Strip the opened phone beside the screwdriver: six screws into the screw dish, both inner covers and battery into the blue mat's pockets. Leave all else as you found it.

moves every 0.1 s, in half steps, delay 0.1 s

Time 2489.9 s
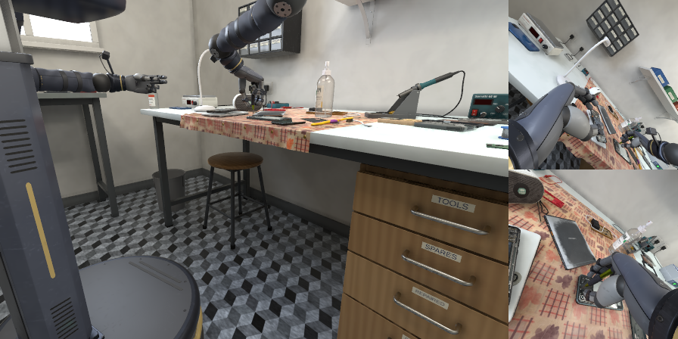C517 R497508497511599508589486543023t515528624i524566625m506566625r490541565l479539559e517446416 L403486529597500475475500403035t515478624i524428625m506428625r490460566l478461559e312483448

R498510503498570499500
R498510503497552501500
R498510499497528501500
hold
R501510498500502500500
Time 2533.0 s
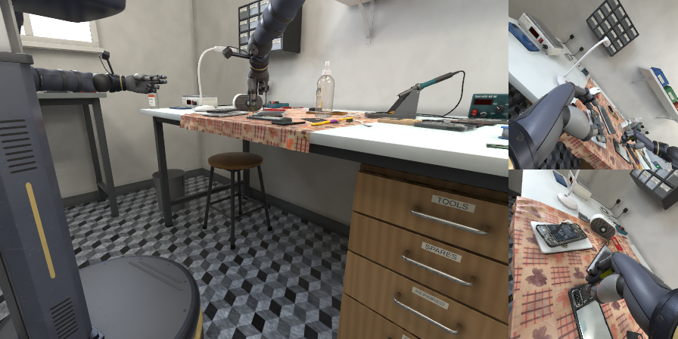C517 R498508497499599515496485599004t516537624i525557626m506555625r490543556l478542550e528427400 L403486529597500475475500403035t515478624i524428625m506428625r490460566l478461559e312483448

R498510496499562502500t500497500i500504500m500504500e487548506
R496510500500578500500t500493500i500508500m500510500r500499502l500499501
R496510502500584500500t499493500i499507499m500510499r500498506l501498505
R496510502498586499500i499504500m500507500r500499505l500499504
R497510501498586499500i499501500m500502500r500499503l501498504e456546572
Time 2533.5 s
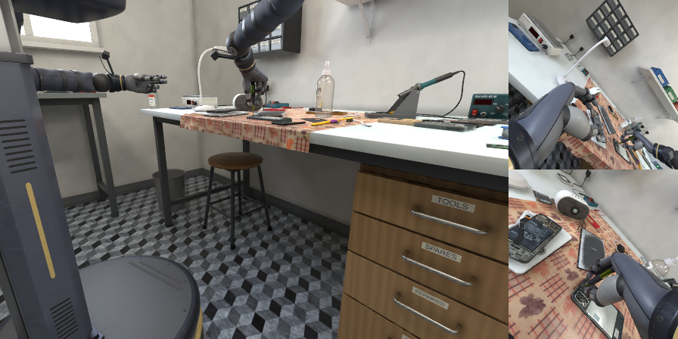C517 R497508497506599513552486584019t516530624i525565625m506564625r490541558l478541552e524440404 L403486529597500475475500403035t515478624i524428625m506428625r490460566l478461559e312483448

R497510501498586499500r500500502l500499504e450542575
R498510503497586501500r500500502l501499504e442542575
R496510502497582501500r500500502e438538570
R496510502498568499500r500500502e445530555
R499510502498552499500r500500502l500500501e457520541
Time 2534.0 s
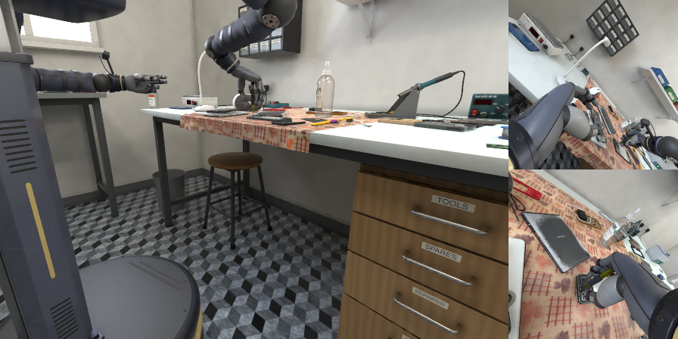C517 R497508497513599505597486522023t515528624i524566626m506566625r490541563l479539558e510451423 L403486529597500476476500403035t515478624i524428625m506428625r490460566l478461559e312483448

R500510500497528501500r500500502
Rr500500502
R499510497499502502500
hold
hold
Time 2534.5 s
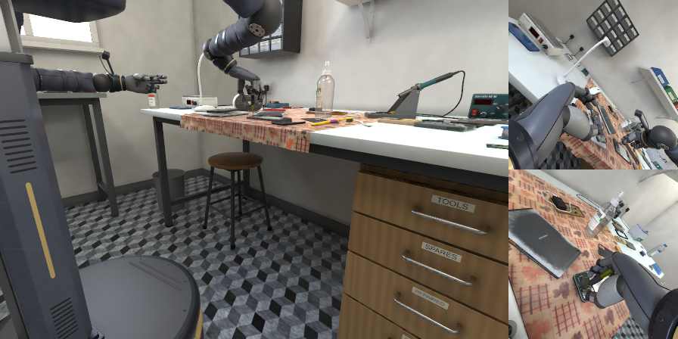C517 R497508497514599501599486498023t515528624i524566626m506566625r490541566l478539559e504453428 L403486529597500475475500403035t515478624i524428625m506428625r490460566l478461559e312483448

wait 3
Rt500504500i500495500m500496500
hold
Ri500494500m500496501
Rt500503500i500494499m500496500
Rt500503500i500494500m500495500
